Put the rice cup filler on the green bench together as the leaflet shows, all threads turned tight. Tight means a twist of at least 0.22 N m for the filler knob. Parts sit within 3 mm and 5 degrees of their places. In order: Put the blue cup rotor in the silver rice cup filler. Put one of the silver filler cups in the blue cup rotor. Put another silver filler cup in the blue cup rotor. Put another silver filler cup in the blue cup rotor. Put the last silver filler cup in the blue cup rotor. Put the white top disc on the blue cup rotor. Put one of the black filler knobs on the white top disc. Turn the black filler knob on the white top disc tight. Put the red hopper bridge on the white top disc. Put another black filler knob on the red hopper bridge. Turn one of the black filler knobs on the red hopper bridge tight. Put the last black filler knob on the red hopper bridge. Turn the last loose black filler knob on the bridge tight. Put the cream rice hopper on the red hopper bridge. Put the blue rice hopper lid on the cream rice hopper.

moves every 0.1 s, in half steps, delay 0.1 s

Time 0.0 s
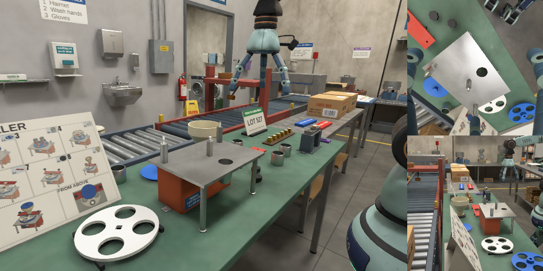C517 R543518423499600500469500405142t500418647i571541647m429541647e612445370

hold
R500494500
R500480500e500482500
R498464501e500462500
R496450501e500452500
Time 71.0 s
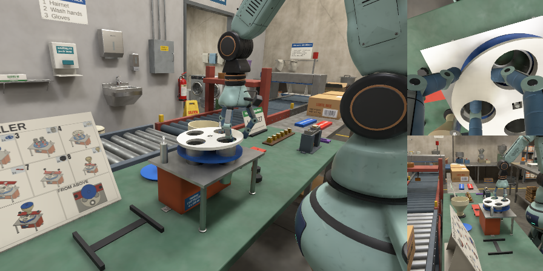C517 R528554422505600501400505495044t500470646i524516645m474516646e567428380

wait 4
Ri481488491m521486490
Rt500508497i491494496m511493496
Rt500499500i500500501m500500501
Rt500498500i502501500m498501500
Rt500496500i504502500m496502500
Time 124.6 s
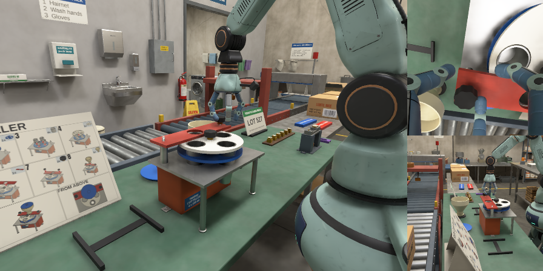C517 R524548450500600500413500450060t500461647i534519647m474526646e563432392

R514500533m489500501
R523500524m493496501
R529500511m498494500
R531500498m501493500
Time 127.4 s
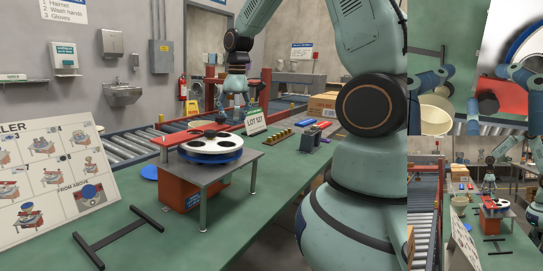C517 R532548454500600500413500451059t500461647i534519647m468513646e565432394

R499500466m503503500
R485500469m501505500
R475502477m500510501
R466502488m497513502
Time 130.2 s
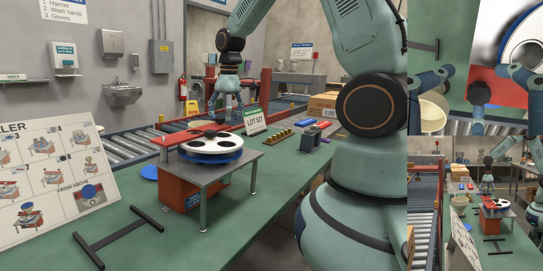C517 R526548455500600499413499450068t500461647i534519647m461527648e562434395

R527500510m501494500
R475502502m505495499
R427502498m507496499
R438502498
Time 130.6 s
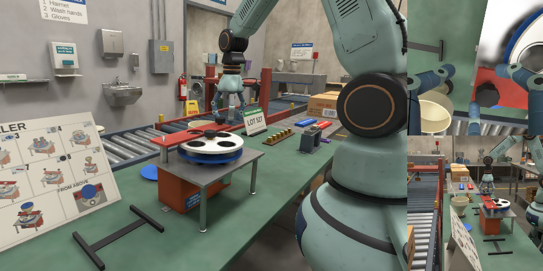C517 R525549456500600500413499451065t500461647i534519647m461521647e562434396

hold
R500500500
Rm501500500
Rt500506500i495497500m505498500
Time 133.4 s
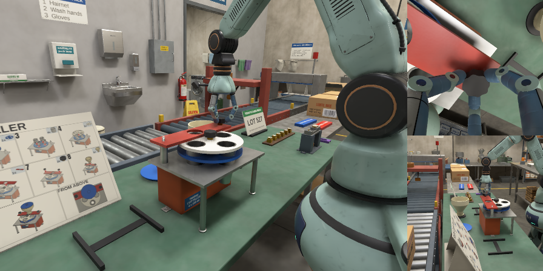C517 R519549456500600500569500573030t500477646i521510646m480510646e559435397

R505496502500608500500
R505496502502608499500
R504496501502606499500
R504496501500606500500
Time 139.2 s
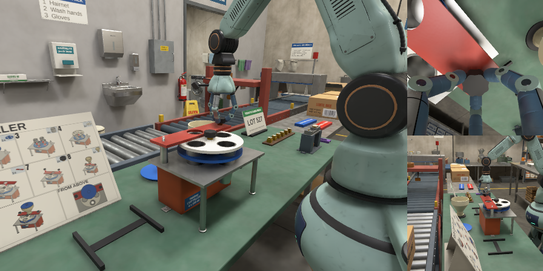C517 R519549456500600501549499587030t500478645i521509646m481513645e559435397

R500498500500600500500t500519490i471490483m522482484
R500496500500600500500i470492484m521479485
R500496500500598500500i468495484m519477485
R502496499502596499500i467498484m517475485
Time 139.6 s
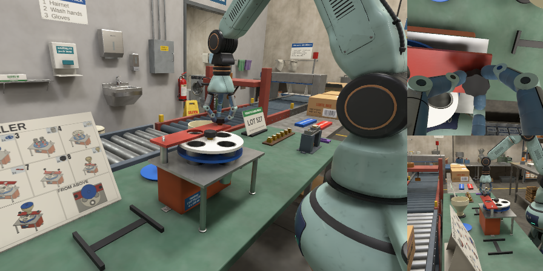C517 R519550456500600500595500532029t500479645i523504645m485518645e559436397

R502496499502574499500i466501484m516472485
R502500499498468501500i466503484m515470485
Ri465505484m514468484
hold
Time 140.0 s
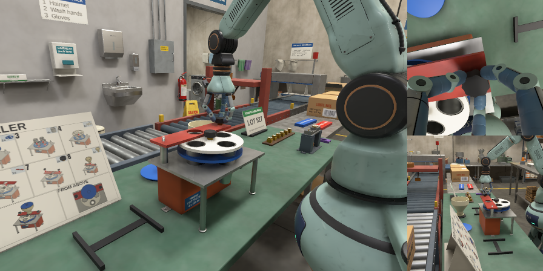C517 R519550456500600500598500519029t500478645i521506645m482516645e559436398

hold
Rt501519491i469502485m519471483
Rt500511496i482497492m514486492
R500498494t500501500i498500500m501498500
Rt500498500i501501500m498501500
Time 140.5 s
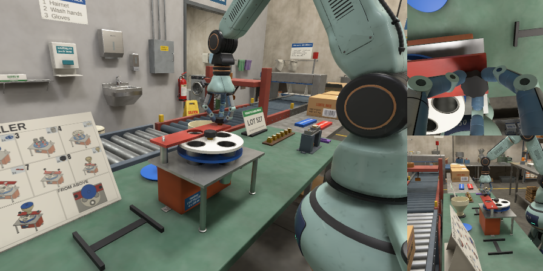C517 R519549456500600499598500521030t500478645i521506645m481516646e558436398

R501498496t500496500i503503500m496501500
Rt500490500i508507500m491503500
Rt500482501i515514500m483506501
Ri517515500m486504501
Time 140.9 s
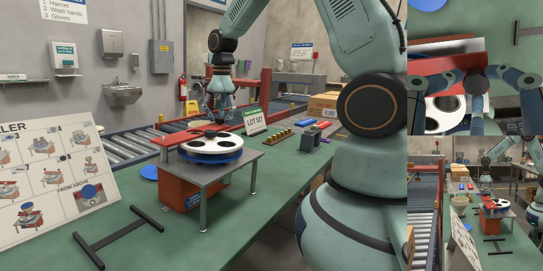C517 R519549456500600499598500520043t500471645i527510646m476518646e559436398

Ri509510501
Ri502504500
hold
R500496500i498499500m499500500
R500486500
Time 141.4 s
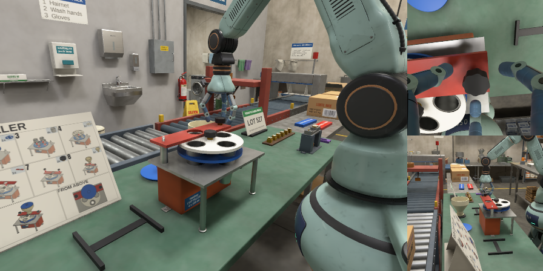C517 R519549456500600499598500520069t500458646i538522646m464521647e559436398

R501472504
R504458511500498500500
R508454529502492499500
R513460555502484499500
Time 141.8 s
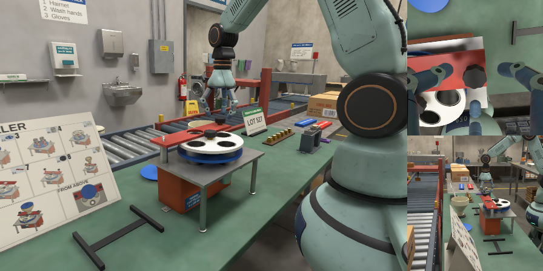C517 R519543457500600499598500521068t500458646i537521646m464521647e560434396

R516474564500482500500
R514492559500484500500
R509504545500488500500
R505512526500492500500
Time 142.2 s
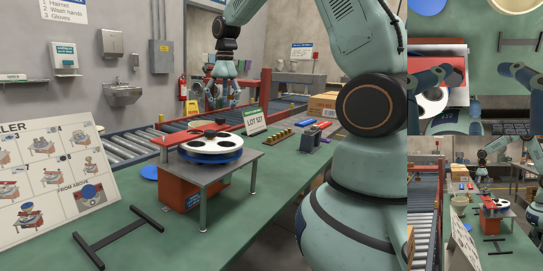C517 R522538469500600500595500533068t500458646i537521646m464521647e561436401

R502512512
R501506504502498499500
hold
hold
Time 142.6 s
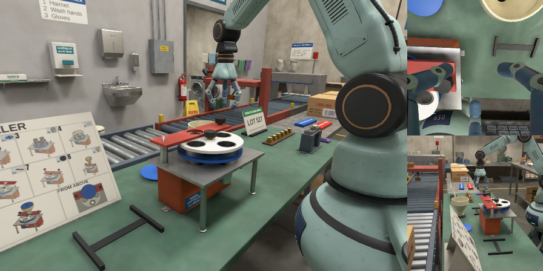C517 R523540473500600500593500536068t500458646i537521646m464521647e560438404

B501498500
B504493500
B508485500
B512477499
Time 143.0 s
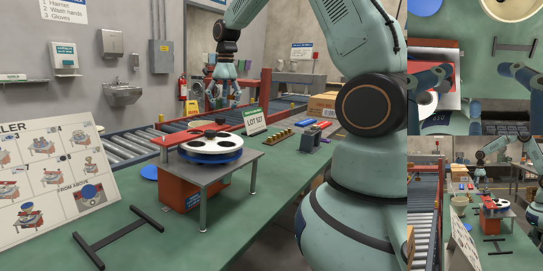C517 R523539473500600501593500536068t500458646i537521646m464521647e560438405

B514472499
B515471499
B514472499
B512478499
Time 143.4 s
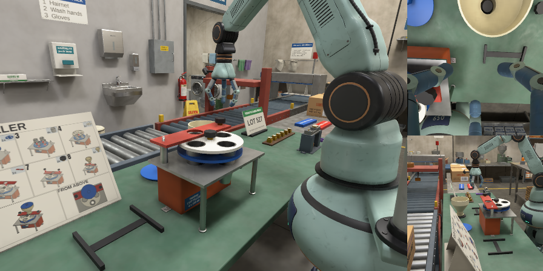C517 R523540487500600501593500536068t500458646i537521646m464521647e560438418

B508485500
hold
hold
hold
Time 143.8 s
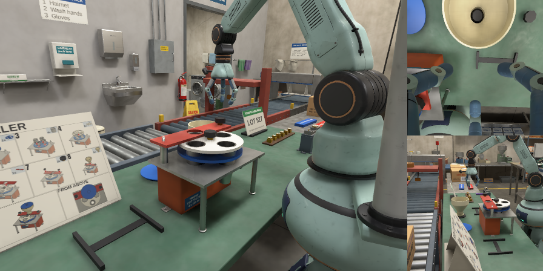C517 R523540496500600500593500536068t500458646i537521646m464521647e559438426

hold
hold
hold
hold
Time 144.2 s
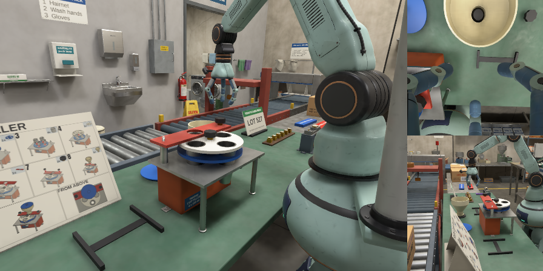C517 R523539494500600501593500536068t500458646i537521646m464521647e559438425

hold
R502496512
R505496528500498500500
R511510549500492500500
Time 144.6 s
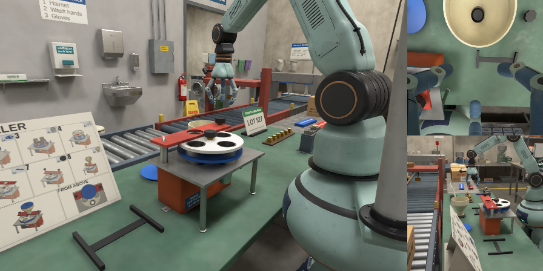C517 R523539495500600501593500536068t500458646i537521646m464521647e559438426

R515524567500486500500
R517540581500482500500
R518550587500478500500
R518560587500474500500
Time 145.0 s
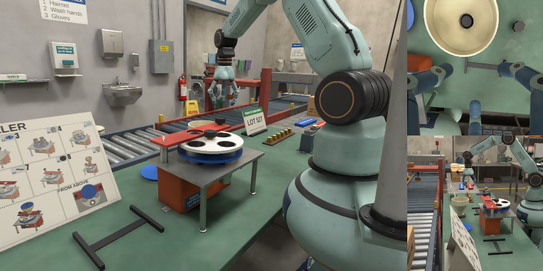C517 R526544509500600500589500545068t500458646i537521646m464521647e558445436

R519564585502472499500
R517568579503472501500
R515572575501472502500
R515580569500472500500
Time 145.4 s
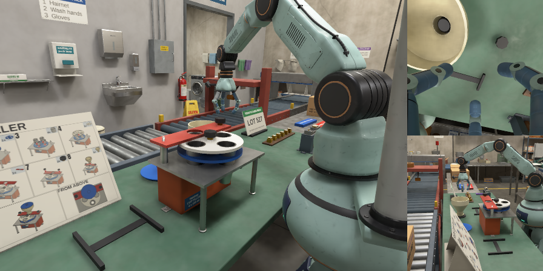C517 R530557527500600500579500562068t500458646i537521646m464521647e557460452

R513586563502472499500
R510590554503474501500
R509592545503476501500
R507584532503480501500
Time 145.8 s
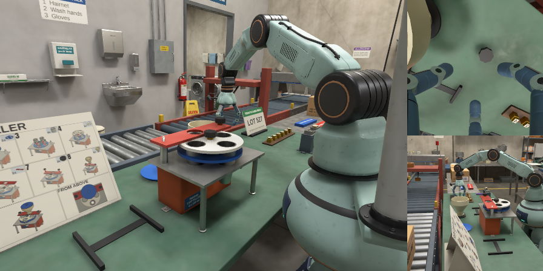C517 R534575541500600499564501577068t500458646i537521646m464521647e556478465

R502572518503484501500
R499552509502490499500
R499534503502494499500
R500518500
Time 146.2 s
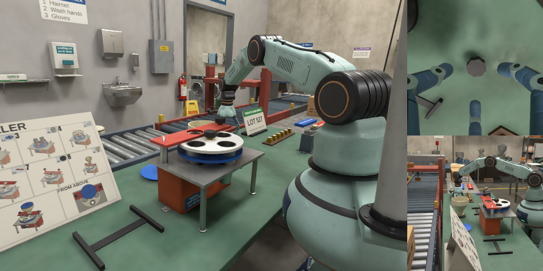C517 R535591546500600500555500584068t500458646i537521646m464521647e556491470

hold
hold
hold
R498508501t500504500i496498500m504497500
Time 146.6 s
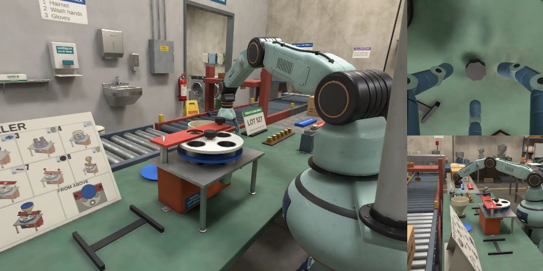C517 R535593546500600500554500584068t500458646i537521646m464521647e556492470

R499516503
R501524502t500504500i496498500m504497500
R501528502t500504500i496498500m505498500
R500530500t500504500i496498500m505498500
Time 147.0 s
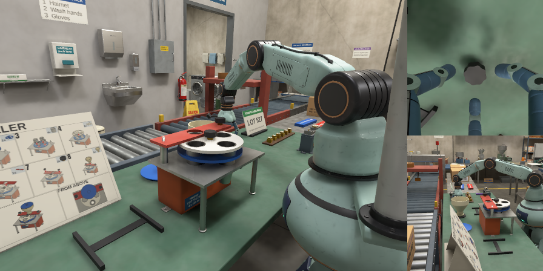C517 R535597546500600500554500584060t500462646i533519646m467519647e556494471

R500528500t500504500i496498500m505498500
R500522500t500504500i496498500m504497500
R500516500t500504500i496498500m504497500
Rt500504500i496498500m504497500
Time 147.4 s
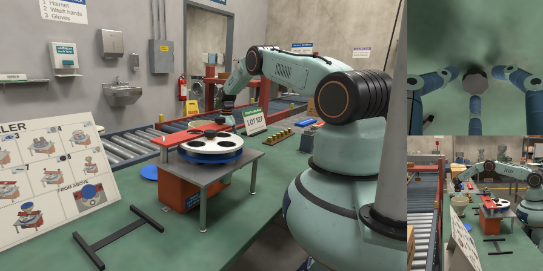C517 R535603546500600500554500584050t500467646i529517646m473516647e556499472

Rt500504500i496498500m505497500
Rt500504500i496498500m505498500
Rt500504500i496498500m505497500
Rt500504500i496498500m505497500
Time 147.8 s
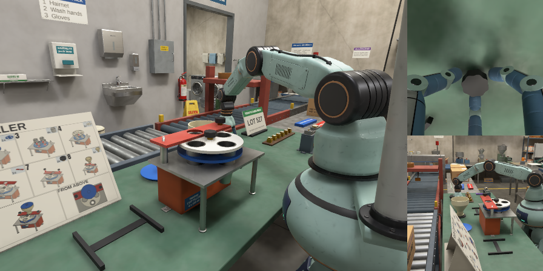C517 R535603546500600500554500584039t500472646i525514646m478513647e556499472

Rt500504500i496498500m505497500
Rt500504500i496497500m502499500
Rt500502499i496498499m505497498
Rt500507497i490494495m511494494
Rt500510496i486492493m516491492
